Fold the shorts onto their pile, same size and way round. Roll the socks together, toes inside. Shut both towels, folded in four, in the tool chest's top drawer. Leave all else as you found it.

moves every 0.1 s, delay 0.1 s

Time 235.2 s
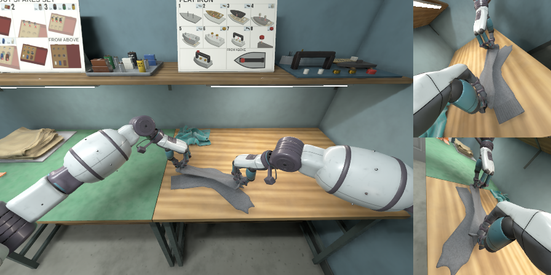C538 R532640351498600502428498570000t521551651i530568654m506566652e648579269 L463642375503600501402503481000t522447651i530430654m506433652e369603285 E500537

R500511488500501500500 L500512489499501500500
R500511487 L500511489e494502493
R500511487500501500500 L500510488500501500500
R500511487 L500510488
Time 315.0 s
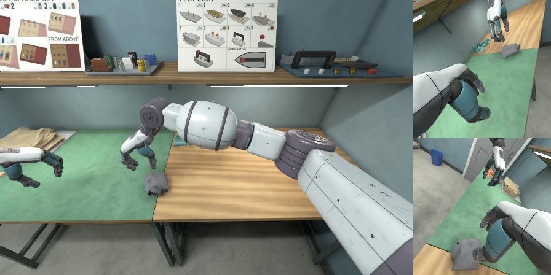C538 R432619356509600499401509508060t522518653i530598655m506598655e561576325 L343623341501600502436502424045t521474653i530409655m506410655e323539215 E500537

hold
R500500500
hold
hold
R518500502501508502500 L510500503500498499500t500501500m500499500
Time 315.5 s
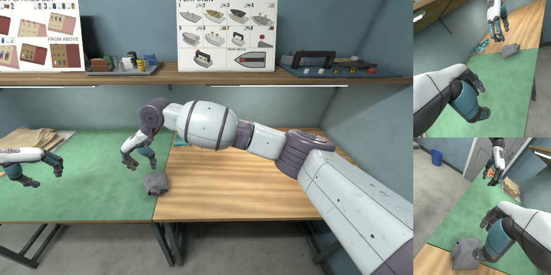C538 R432619356509600499401509508060t522518653i530598655m506598655e561576325 L343623341501600502436502424045t521474653i530409655m506410655e323539215 E500537

R536500503501515504500e545503492 L519500506501496499500t500504500i500496500m500496500
R545500503501517505500 L525499508502495499500t500508500i500492500m500492500
R545500503502517505500 L524498508502495499500
R543501503502517504500 L523501508502495499500
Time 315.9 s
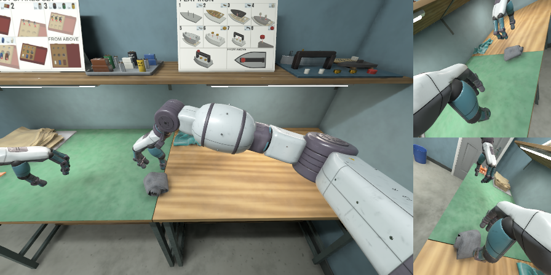C538 R444619357504600500403504526060t522518653i530598655m506599655e576577322 L349623344502600503439504421052t521478653i530406655m506406655e323540216 E500537

R541500503501517504500 L522501508502496498500
R541501503501517504500e542505481 L522500508502496498500
R542501504502517504500e541503480 L522499509502495499500
R543502505502517503500 L524500510502495499500
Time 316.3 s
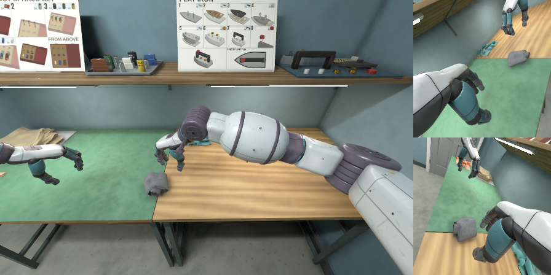C538 R462619358497600502414497550060t522518653i530598655m506599655e596581314 L360623348504600506445508417060t521482653i530402655m506402655e323542217 E500537

R543504507502517502500 L525502512503496499500
R543505508503517502500 L525502513503496499500
R543505508503517502500 L525502514503495498500
R543505508503517502500e530504476 L526501514503495498500
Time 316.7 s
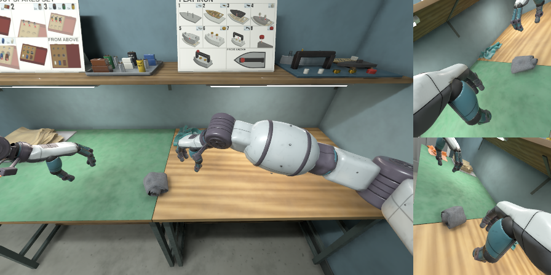C538 R481621361494600507430491571060t522518653i530598655m506599655e612584304 L370623353505599510451511413060t521482653i530402655m506402655e323549220 E500537

R543504508503517502500e528501477 L526501514502496499500
R543505507503517502500 L526502513502496499500
R543506508503516502500 L525503514503495499500
R542507510503514501500 L527503517503495499500
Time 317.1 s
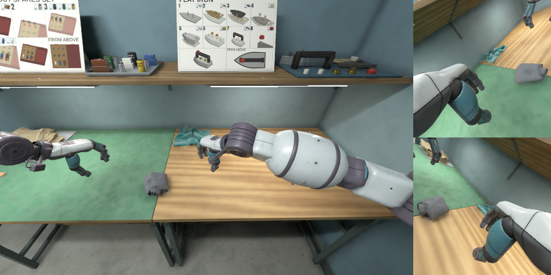C538 R500623365492599513451485586060t522518653i530598655m506599655e624586294 L382624359507599514458516411060t521482653i530402655m506402655e324559225 E500537

R541507513503513500500 L530505520503496499500
R541508515503512500500e519499481 L530506522503496499500
R541509515503511500500e518497481 L530506523503495499500e513533523
R542508514503511500500e517498480 L531506522503495499500
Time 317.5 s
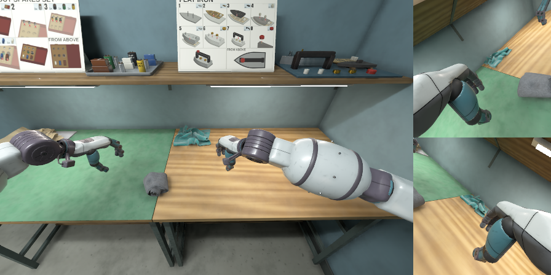C538 R518625371494598519470480593060t522518653i530598655m506599655e633587284 L394626368508598519464520409060t521482653i530402655m506402655e328573233 E500537

R539507513503511501500e514499482 L529504521504496499500
R524506508502507500500 L518504512
R508502503 L505501504501499501500
hold
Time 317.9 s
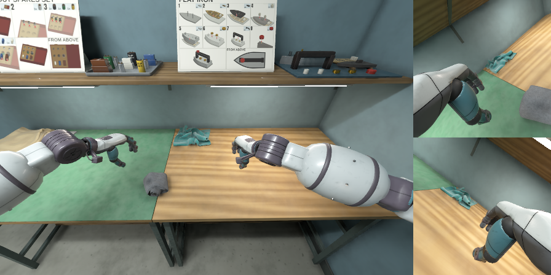C538 R533629376495597523483476596060t522518653i530598655m506599655e639587277 L405628376508597523470524408060t521482653i530402655m506402655e334585242 E500537

hold
hold
R500500500
L501500500
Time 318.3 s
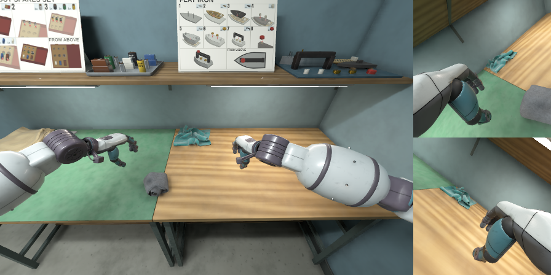C538 R534629376496597524483476596060t522518653i530598655m506599655e639587277 L405628376507597523470524408060t521482653i530402655m506402655e334585242 E500537

L501500500
hold
hold
hold
R507500500500499500500 L515502515499497500500t500494500i500504500m500504500
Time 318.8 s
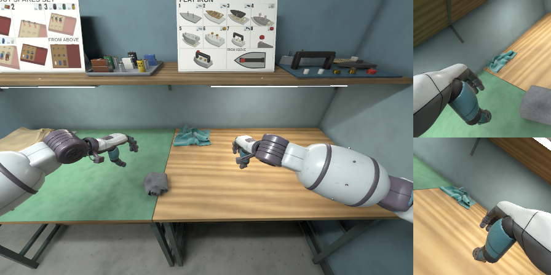C538 R533629376496597523483476596060t522518653i530598655m506599655e639587277 L406628376507597523470524408060t521482653i530402655m506402655e334585242 E500537

R513500500 L530504529499495500500t500492500i500507500m500507500
R517501501500499501500 L537507536498494500500t500493500i500510500m500510500
R516501501500498501500 L537506536498494501500t500495500i500505500m500505500
R516500500500498500500 L536505535499494501500t500496500i500505500m500506500
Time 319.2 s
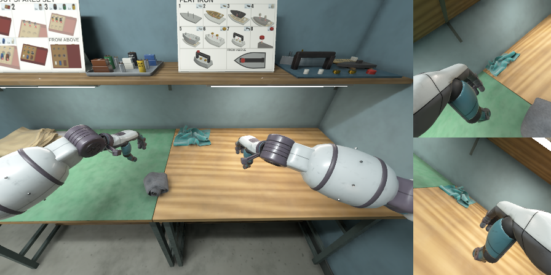C538 R538629376496597524482476595060t522518653i530598655m506599655e642585274 L415630386506597521476522406047t521476653i530408655m506408655e344596254 E500537

R514499500500498500500 L535505534499493501500i500503500
R515499500500498500500 L533507534499494501500t500500499i500501500m500501500
R516500500500497500500 L531508535499494501500t500495499i500504499m500502499
R516500500500497500500 L530509536498494501500t500499500i500501500m500501500e538509537
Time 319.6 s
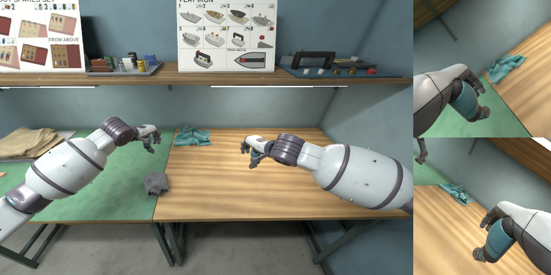C538 R545628376495597523479476595060t522518653i530598655m506599655e646583269 L430633401504598519484520403039t522472653i530413655m506413655e360606272 E500537

R516500500500497500500 L530509535498495501500t500498500i500502500e538505536
R515500500500497501500 L530509535499495501500t500494499i500505499m500503499e539504533
R516500500500497501500 L528510534499494500500t500500501i500499500m500499500
R519500500500496500500 L522513529499495500500t500501500i500498500m500499500
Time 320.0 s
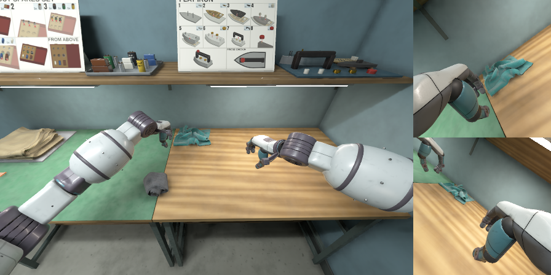C538 R551628376494597523475476594060t522518653i530598655m506599655e650579264 L443637416502599516492516402034t522469653i530415654m506415654e377609288 E500537

R522500500500496500500e511485487 L515516524499496501500t500503501
R522499500500496500500 L511518521500496501500
R521499500500496500500 L510516519500497500500
R514500500 L506510511500498500500
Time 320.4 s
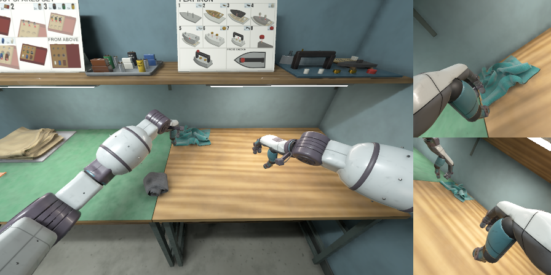C538 R560628376493597523469476592060t522518653i530598655m506599655e654574259 L450643427500599514498514401036t521470653i530414654m506414654e390610296 E500537

L502504504
hold
hold
hold
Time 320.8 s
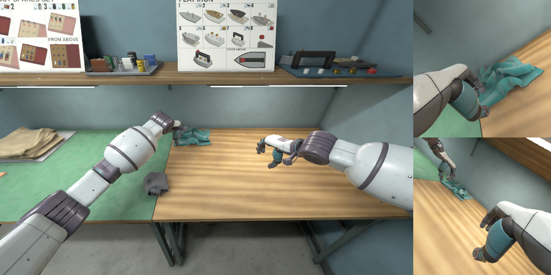C538 R563628376492597523467476591060t522518653i530598655m506599655e656572257 L451646430500599514500514401036t521470653i530414654m506414654e394610298 E500537

hold
L500506499
L499511498
L499514498
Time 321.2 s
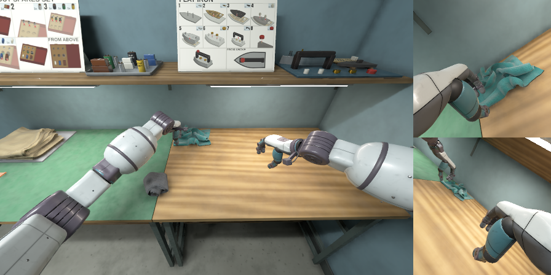C538 R563628376492597523467476591060t522518653i530598655m506599655e656572257 L451647430500599514500514401036t521470653i530414654m506414654e394610298 E500537

R500500500 L500513498
L500514498
L500513498
L500508499
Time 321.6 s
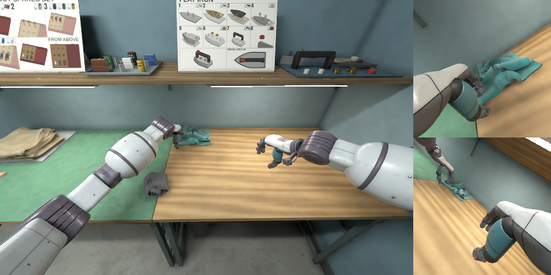C538 R563628376492597523467476591060t522518653i530598655m506599655e656572257 L451653429500599514500514401036t521470653i530414654m506414654e394613296 E500537

hold
hold
hold
L499502501t500496500i500502500m500503500
L499503502t500495500i500504500m500505500
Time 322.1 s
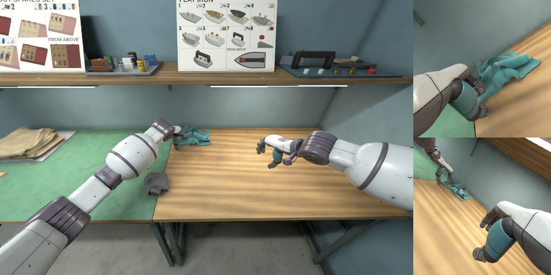C538 R563628376492597523467476591060t522518653i530598655m506599655e656572257 L451654429500599514500514401036t521470653i530414654m506414654e394614296 E500537

L500503503
L500503503t500495500i500505500m500505500
L500503503t500495500i500507500m500505500
L500503503t500495500i500504500m500505500
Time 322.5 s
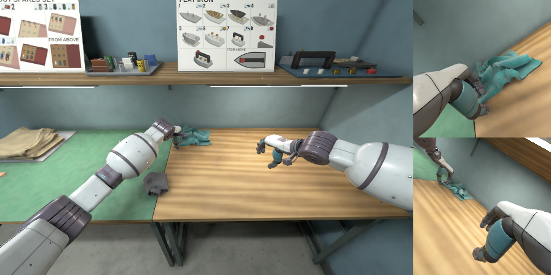C538 R563628376492597523467476591060t522518653i530598655m506599655e656572257 L451654430500599514500514401024t521464654i530420654m506420654e395613297 E500537

L499503503t500495500i500504500m500505500
L499503503t500495500i500504500m500505500
L499503503t500495500i500504500m500505500
L499503503t500494500i500504500m500505500
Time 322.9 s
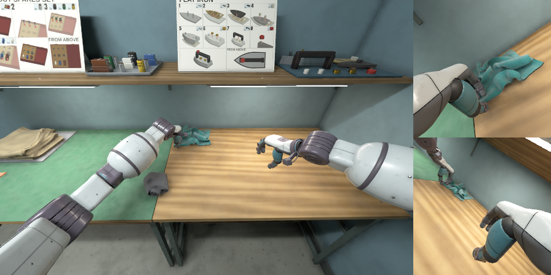C538 R563628376492597523467476591060t522518653i530598655m506599655e656572257 L451654431500599514500514401015t521460654i530424654m506425655e396613297 E500537

L499503503t500494500i500504500m500505500
L499503503t500494500i500504500m500505500
Lt500494499i500504500m500505499
Lt500493499i500505500m500506499
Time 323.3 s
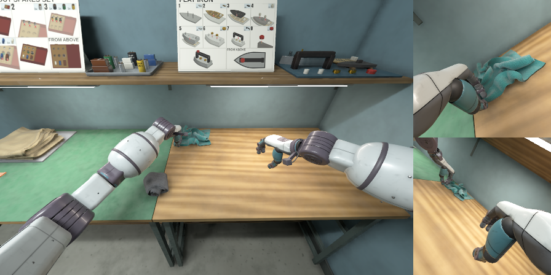C538 R563628376492597523467476591060t522518653i530598655m506599655e656572257 L451654432500599514500514401005t522455654i530429655m506430655e396613298 E500537

Lt500497499i500505500m500506499
Li500506500m500501500
Li500507499m500500499
L500504500i500508499
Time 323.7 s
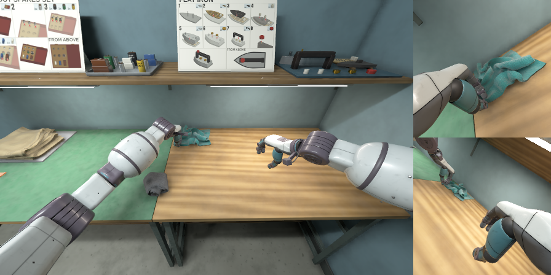C538 R563628376492597523467476591060t522518653i530598655m506599655e656572257 L451654432500599514500514401003t522456654i530432656m506432655e397613298 E500537

Lt500492498i499505498m500503499
Lt501486496i499508496m500506498
Lt502480493i499511494m500508497
Lt502479493i499513495
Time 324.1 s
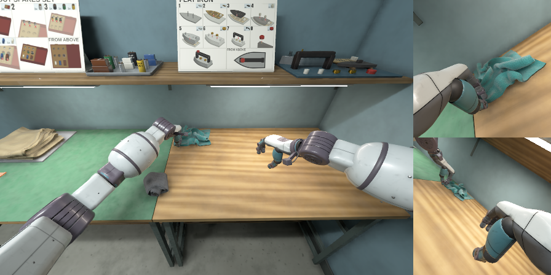C538 R563628376492597523467476591060t522518653i530598655m506599655e656572257 L451654432500599514500514401002t521455654i530433655m505432655e397613298 E500537

hold
hold
L499500499t503475491i500517493m501509496e496497500
L499496498t503474490i500518493
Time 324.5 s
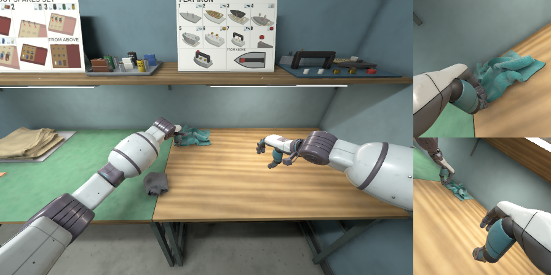C538 R563628376492597523467476591060t522518653i530598655m506599655e656572257 L451654432500599514500514401002t521454654i529433655m505432655e397613298 E500537

L499494498m501509496
L500492498t502473490
L500491498
L501491498
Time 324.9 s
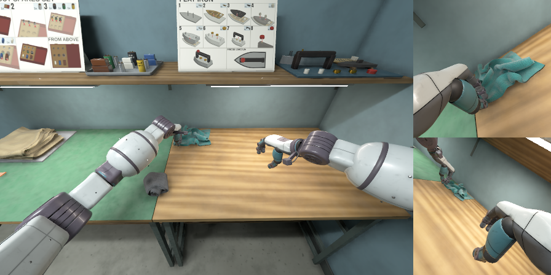C538 R563628376492597523467476591060t522518653i530598655m506599655e656572257 L451652431500599514500514401000t522454654i532433656m505433655e395612298 E500537

L501491494m501509496
L502490490501500500500i497518492
L501490487502500500500
L502489487
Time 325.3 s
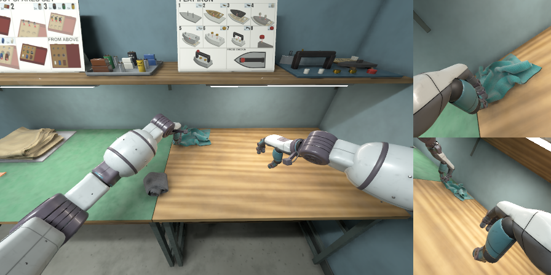C538 R563628376492597523467476591060t522518653i530598655m506599655e656572257 L452647428500599515500515401000t521454654i530433655m505434655e393612297 E500537

L502490487501500500500
L502491488501500500500
L501495492
hold
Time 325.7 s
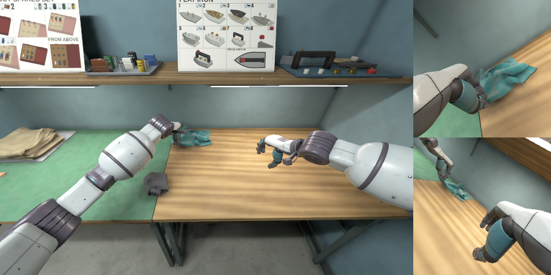C538 R563628376492597523467476591060t522518653i530598655m506599655e656572257 L453643423500598518500518402000t521454654i529433655m505434655e389613293 E500537

hold
hold
hold
hold
R504500500 L509496491501501500500
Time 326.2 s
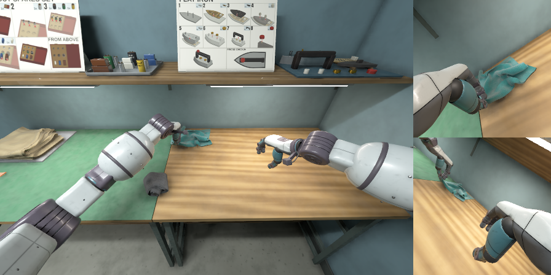C538 R563628376492597523467476591060t522518653i530598655m506599655e656572257 L453643422500599517500517401000t521454654i529433655m505434655e389613293 E500537

R507500500500499500500 L517493482502502500500
R509500499 L521491477503503500500e495504493
R509500500 L521491477502503500500
R509500500 L520491478502502500500
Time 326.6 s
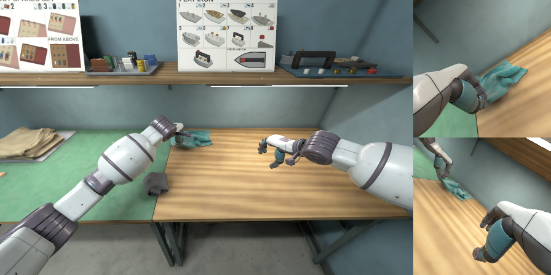C538 R566628376492597523466476591060t522518653i530598655m506599655e657571255 L459640416500598520498520402000t521454654i529433655m505434655e388615291 E500537

R509501500 L520493479502502500500
R509500500 L521493478502502500500
R509500500 L521492478502503500500
R508500499 L522491476502503500500
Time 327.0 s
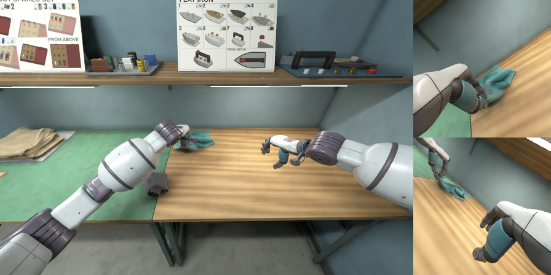C538 R570628376492597523466476591060t522518653i530598655m506599655e658569253 L469636406501597524494524403000t521454654i529433655m505434655e388618288 E500537

R508500498 L522492475502503500500e499504496
R508500497 L522493474501504499500
R509500497 L522492474501504499500
R509500497 L523492474502503500500
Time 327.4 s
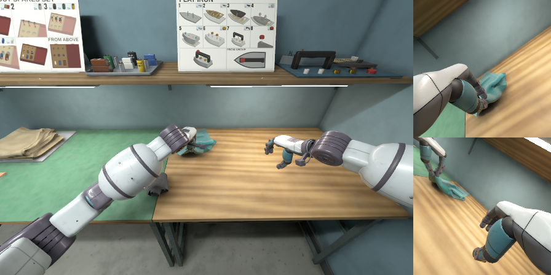C538 R573628375492597523466476591060t522518653i530598655m506599655e659568251 L477633396503596527490527404000t521454654i529432656m505434655e387619286 E500537

R509500497 L523492474502503500500
R508500497 L522492474502504500500
R508500497 L521491474502504500500e503503499
R510500496 L518486475502503500500e501500500
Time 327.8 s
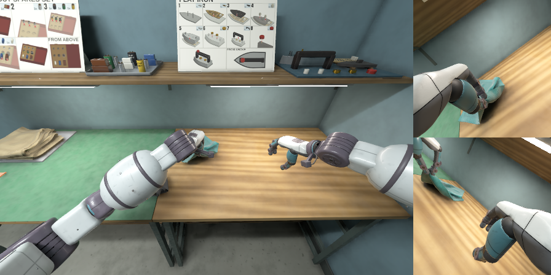C538 R577628374492597523466476591060t522518653i530598655m506599655e660567248 L487629385505595530485530406000t521454654i529432656m505434655e389623284 E500537

R511500496500499500500 L513480477502503499500e500499501
R512500496 L511477477502503499500e499499501
R512501496500498500500 L511478477503503500500e500499502
R512499497 L511477477503503499500e501498502
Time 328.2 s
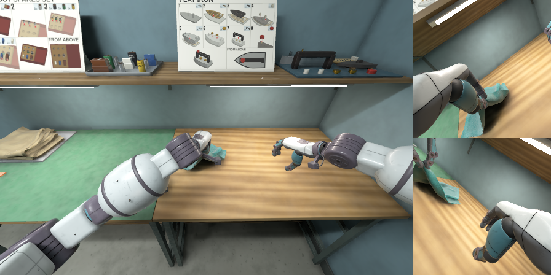C538 R582628372492597523465476591060t522518653i530598655m506599655e662564244 L495620373507594534481535408000t521454654i529432656m505434655e390622285 E500537

R511500497500499500500 L510478477502503499500e501498503
R509500496500498500500 L504476482502503500500
R507500495500497500500 L497474486502502500500
R506500494500496500500 L494472488502501499500
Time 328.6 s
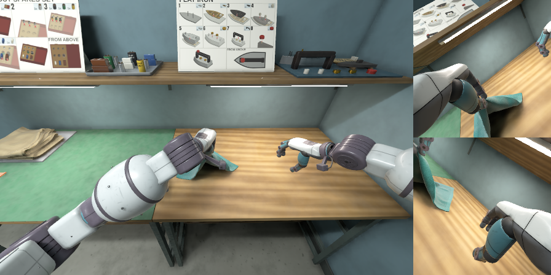C538 R586628371491597523463476590060t522518653i530598655m506599655e663562241 L498611365509592537477538410000t521454654i529432656m505434655e390621286 E500537

R505500494 L494473489502501499500
R503500497500498500500 L497483494
L499495498
hold
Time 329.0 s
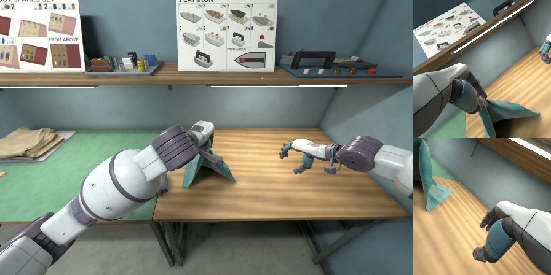C538 R588628369490597522459476588060t522518653i530598655m506599655e664560239 L496600361511591540476541412000t521453654i529432656m505433655e388619287 E500537

hold
hold
hold
R500499499
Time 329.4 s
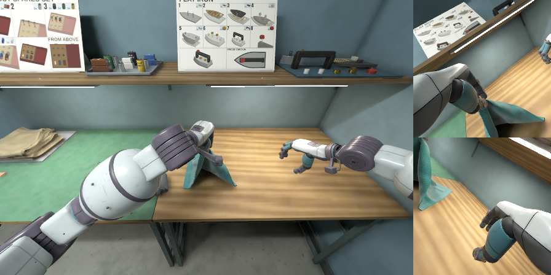C538 R588628369490597522459476588060t522518653i530598655m506599655e664560239 L496601361511591539476541412000t521453654i529432656m505433655e388619287 E500537

L499499500
hold
hold
hold
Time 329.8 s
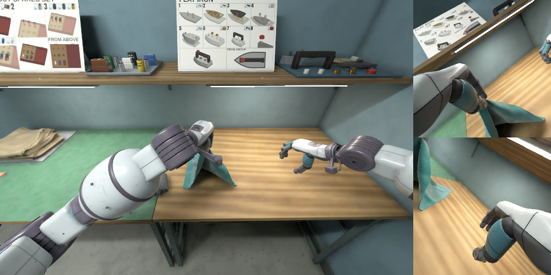C538 R588628369490597522459476588060t522518653i530598655m506599655e664560239 L495600361511591539477541412000t521453654i529432656m505433655e388619287 E500537

hold
hold
hold
hold
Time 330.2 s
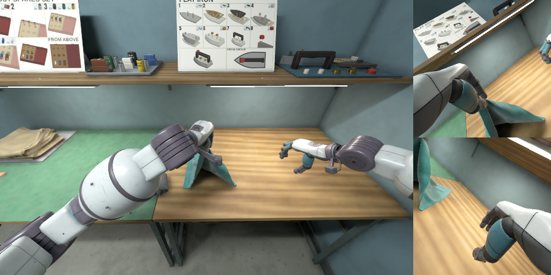C538 R588628369490597522459476588060t522518653i530598655m506599655e664560239 L495600361511591539477541412000t521453654i529432656m505433655e388619287 E500537

hold
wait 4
R492500495498505504500t500503500i500498500m500498500 L500497500
R484500490496510508500t500505500i500495500m500495500 L500495500501499500500e500496504
R480500488495512510500t500506500i500497500m500498500 L500493499
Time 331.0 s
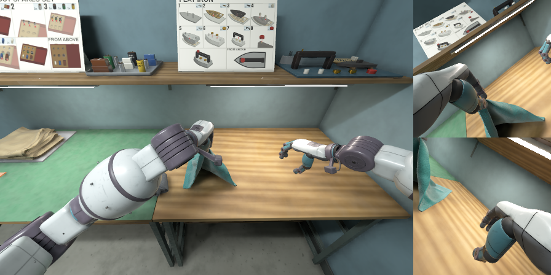C538 R587628368488597521462476589060t522518653i530598655m506598655e664560238 L495600361511591539477541412000t521453654i529432656m505433655e388619287 E500537

R480500489495512510500t499501500m500499500 L500493499501499500500
R481500489496511509500i500498500m500499500 L500492500
R481501489496511509500t500505499i500494499m500497499 L500493500501499500500
R481500489496512509500t500501500i500499500m500498500 L500493500
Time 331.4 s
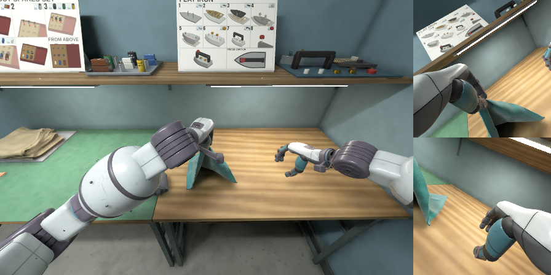C538 R577628362477596517484479596053t521521653i530594655m506595655e664563238 L495596361510591541478542412000t521453654i529432656m505433655e389617289 E500537

R480500488495512509500t500503500i500498500e499503502 L500493500501499500500
R480500488495511510500t500498500i500502500e499503502 L500493500
R480501489496511510500t500499500e499505502 L500494499501499499500
R482503490497511510500 L500494499
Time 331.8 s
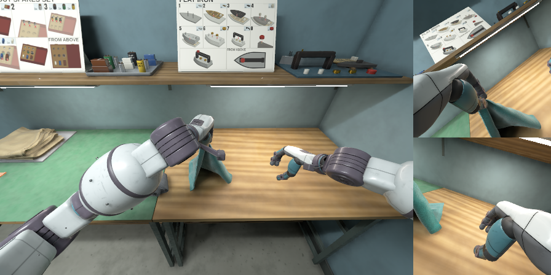C538 R569628358467593516502484599048t521524653i530592655m506594655e664564238 L496594361510590542479543412000t521453654i529432656m505433655e389616291 E500537

R482502491499511511500 L500493500501500500500
R483503491500512511500 L500493500501500500500
R483503491500512511500 L501493500501499500500
R483504491500511511500 L500493500501499500500
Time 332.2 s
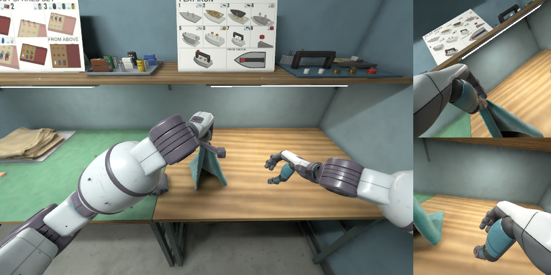C538 R561629354456587521522488597050t521523653i530593654m506594655e663568238 L495591361510590543480545413000t521453654i529432656m505433655e390616291 E500537

R483504491500511511500 L500493500
R482504490500511511500 L500493500501500500500
R482504491500511511500 L500493499
R482504491500512511500 L500494499501499500500
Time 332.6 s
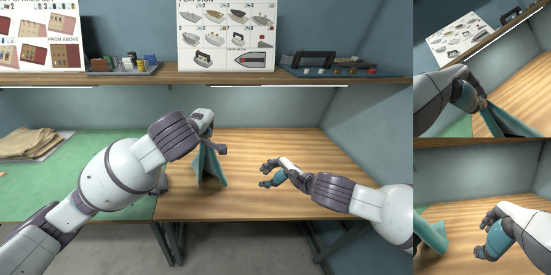C538 R553630350446579529539493592050t521523653i530593654m506594655e662574238 L496588361510589545481546413000t521453654i529432656m505433655e391615293 E500537

R483504491500511511500 L500494500
R490502494500506507500 L500496500501500500500
R497501498500502502500
Re500496503 L500500500
